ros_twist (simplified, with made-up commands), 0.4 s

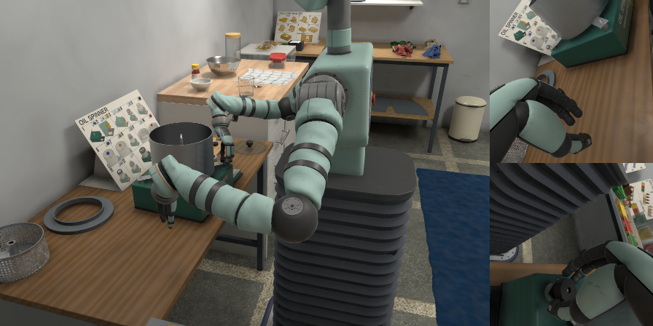R 398 -97 867, 15 11 -98, -66 75 -2, 32, tips 15 17 104, 20 62 105, 5 62 105. L 380 381 912, 0 0 -100, -71 71 0, 20, tips 12 -23 104, 20 -56 105, 5 -55 105. Base. Camera -70 1172 1501, 27 -86 -43, -96 -29 -1

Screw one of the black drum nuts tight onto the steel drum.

right_twist: {linear: {x: 0.001, y: -0.002, z: 0.003}, angular: {x: 0.07, y: -0.08, z: 0.24}}
right_gripper: {position: 0.033}
right_thumb: {thumb_x: -0.004, thumb_y: -0.003, thumb_z: 0.000}
right_index: {index_x: 0.000, index_y: 0.000, index_z: 0.000}
right_middle: {middle_x: 0.000, middle_y: 0.000, middle_z: 0.000}
left_twist: {linear: {x: 0.000, y: 0.000, z: 0.000}, angular: {x: 0.00, y: 0.00, z: 0.00}}
left_gripper: {position: 0.020}
left_thumb: {thumb_x: 0.000, thumb_y: 0.000, thumb_z: 0.000}
left_index: {index_x: 0.000, index_y: 0.000, index_z: 0.000}
left_middle: {middle_x: 0.000, middle_y: 0.000, middle_z: 0.000}
cmd_vel: {linear: {x: 0.000, y: 0.000}, angular: {z: 0.000}}
